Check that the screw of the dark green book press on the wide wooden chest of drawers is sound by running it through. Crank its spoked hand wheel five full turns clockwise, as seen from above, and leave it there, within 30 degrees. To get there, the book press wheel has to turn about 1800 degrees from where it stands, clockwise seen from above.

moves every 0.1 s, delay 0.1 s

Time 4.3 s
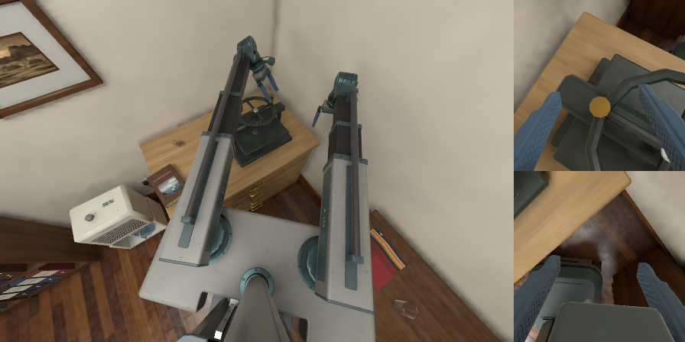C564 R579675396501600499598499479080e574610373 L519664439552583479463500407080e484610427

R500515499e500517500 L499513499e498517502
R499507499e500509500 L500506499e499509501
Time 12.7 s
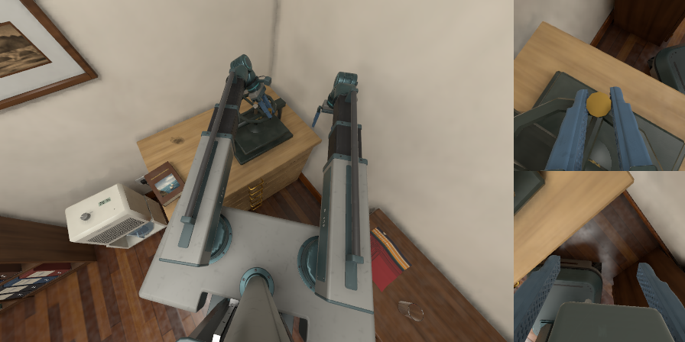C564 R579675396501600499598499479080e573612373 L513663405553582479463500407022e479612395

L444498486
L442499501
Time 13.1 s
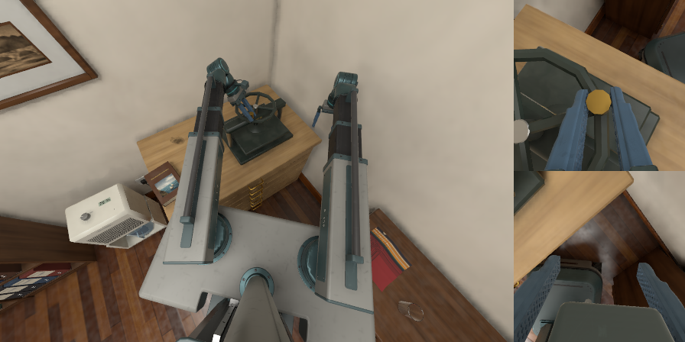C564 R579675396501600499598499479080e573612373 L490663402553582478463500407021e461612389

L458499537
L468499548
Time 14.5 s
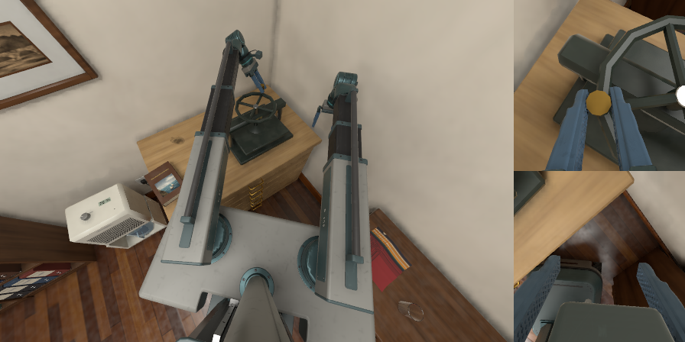C564 R579675396501600499598499479080e574612373 L509664448553582479463500407021e473612437

L539498455
L526497447
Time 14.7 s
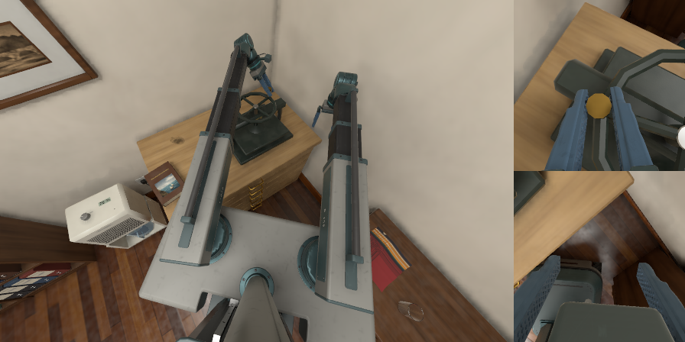C564 R579675396501600499598499479080e573612373 L518664441553582479463500407021e481612431

L513497442
L498497440
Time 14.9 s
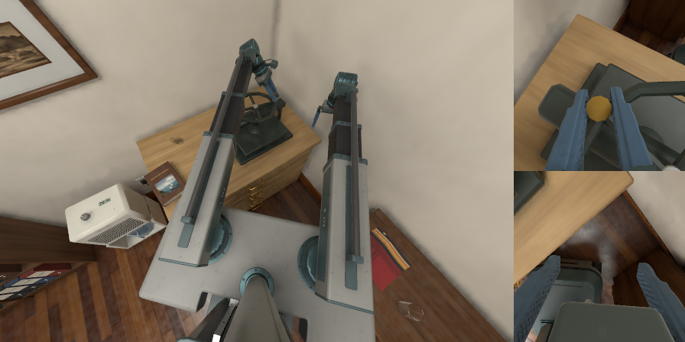C564 R579675396501600499598499479080e573612372 L523664431553582479463500407022e486612421

L485497441
L471497447
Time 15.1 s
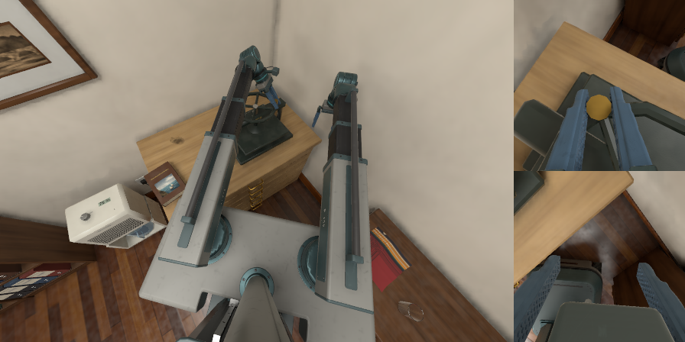C564 R579675396501600499598499479080e573612372 L523664419553582479463500407022e487612409

L461497455
R500498499 L452498466
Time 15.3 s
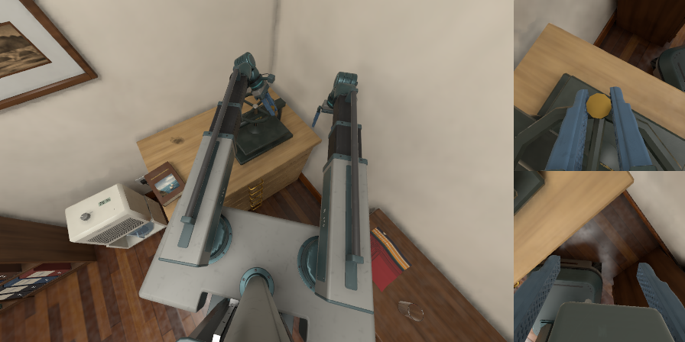C564 R579675396501600499598499479080e573612373 L517663408553582479463500407021e482612399

L446498476
L442498490
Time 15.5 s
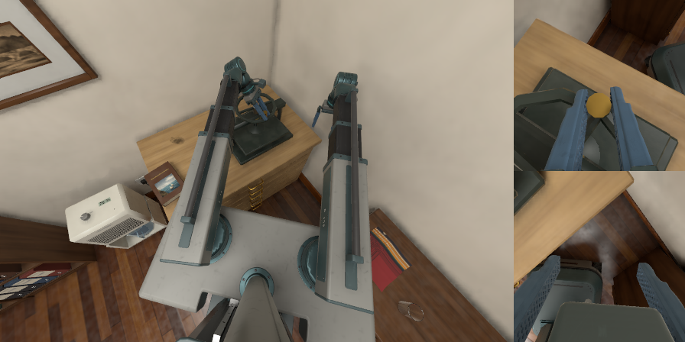C564 R579675396501600499598499479080e573612373 L507663402553582479463500407021e475612391

L445499500
L464499503
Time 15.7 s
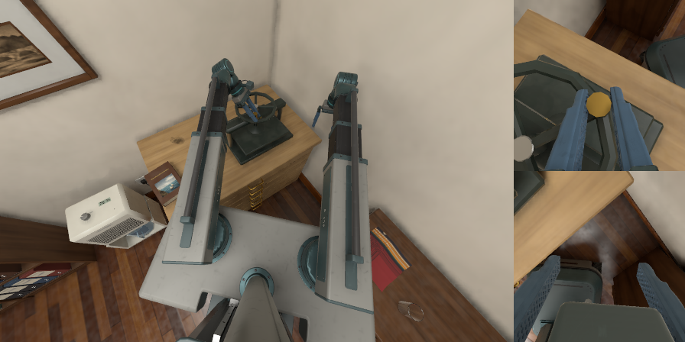C564 R579675396501600499598499479080e573612373 L495663401553582478463500407022e465612388

L485499501
hold
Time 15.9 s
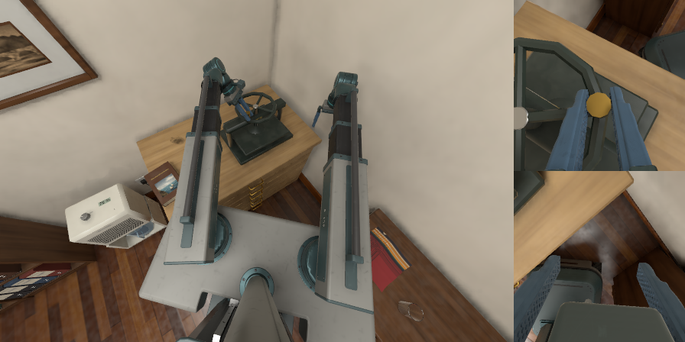C564 R579675396501600499598499479080e574612372 L490663402554582479463500407021e458612390

hold
L480499510
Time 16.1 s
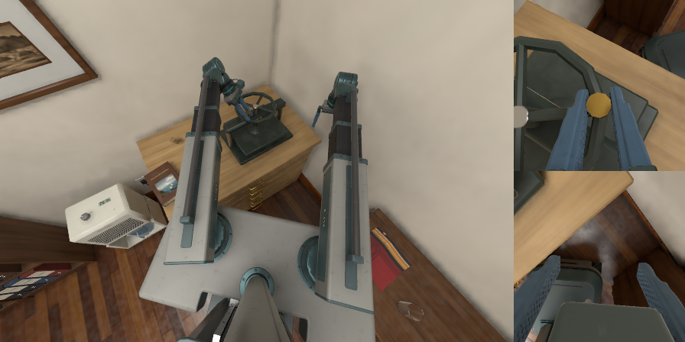C564 R579675396501600499598499479080e573612373 L489663402554582479463500407021e457612390

L462499524
L458499540
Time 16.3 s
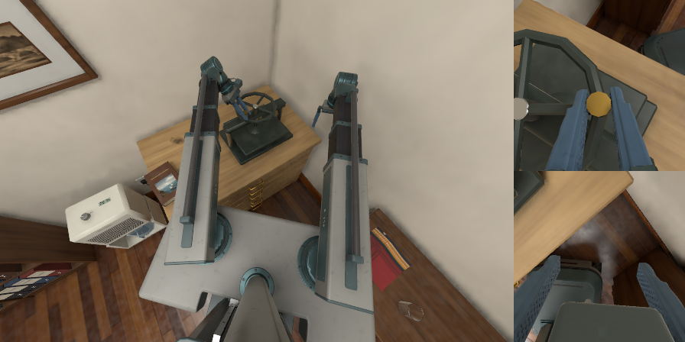C563 R579675396501600499598499479080e573612373 L484663405553582478463500407021e455612391

L468499548
L482499555
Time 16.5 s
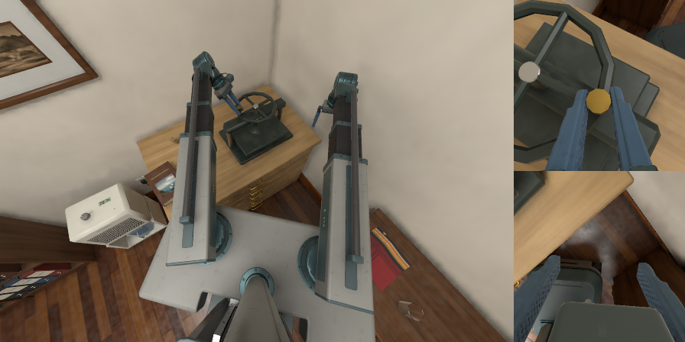C563 R579674397501600499598499479080e574612373 L476663413553582478463500407021e448612399

L495499558
L511499558
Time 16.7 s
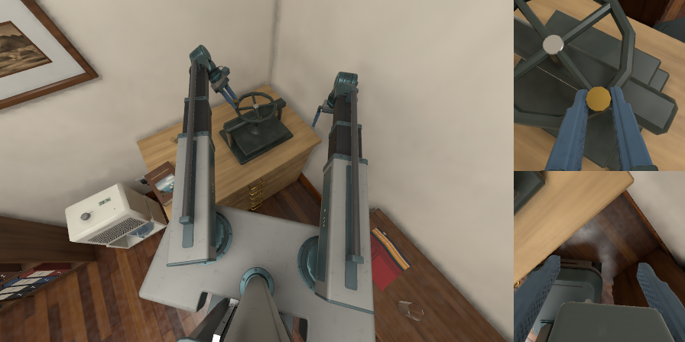C563 R580674397501600499598499479080e574612373 L473663424553582478463500407021e444612410

R500499499 L523499554
R500499499 L536499547
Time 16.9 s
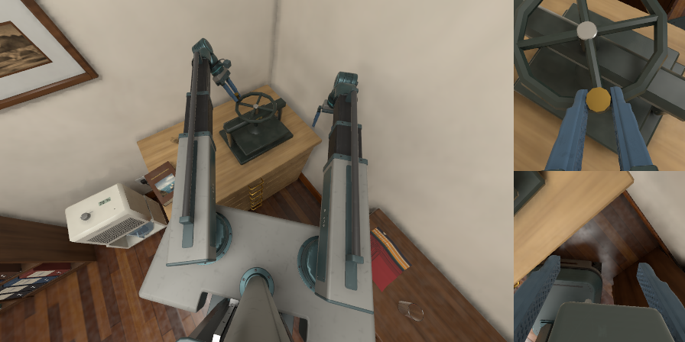C564 R580674397501600499598499479080e574612373 L475663436553582478462499407022e445612422

L544499538
L551498526
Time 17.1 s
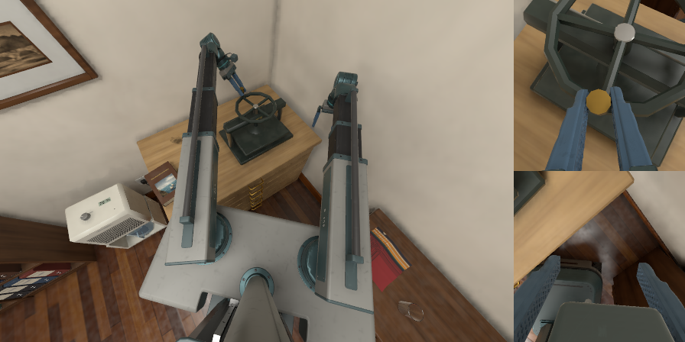C564 R579675397501600499598499479080e574612373 L482663445553582478462499407021e450612432

L557498515
L558498501
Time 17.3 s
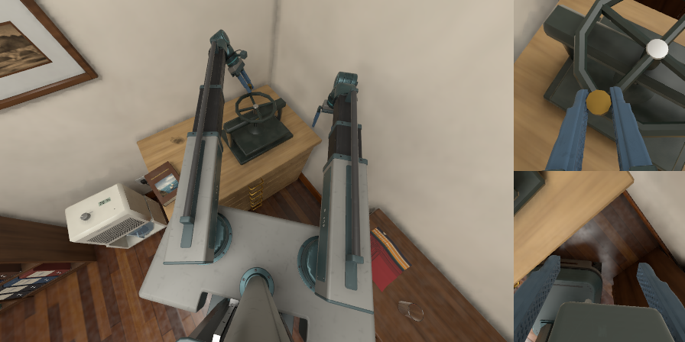C564 R579675397501600499598499479080e574612373 L493663450553582478463499407021e459612438

L557498489
L553498475
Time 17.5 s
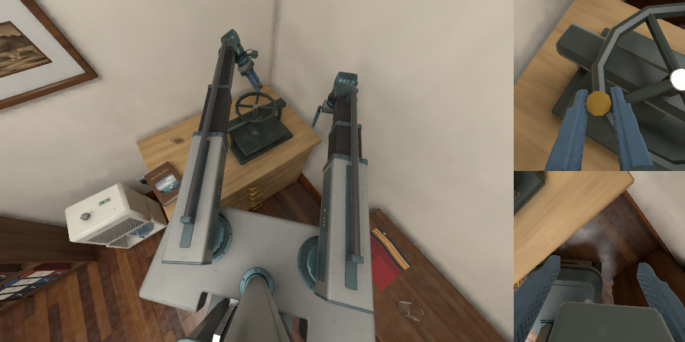C564 R579675397501600499598499479080e574612373 L505664450553582478463499407021e469612438

L546498464
L536498453
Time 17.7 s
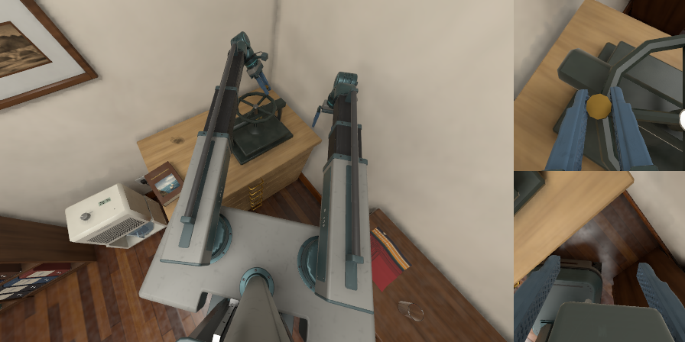C564 R579675396501600499598499479080e574612373 L515664445553582479463500407022e478612434

L524497446
L509497441
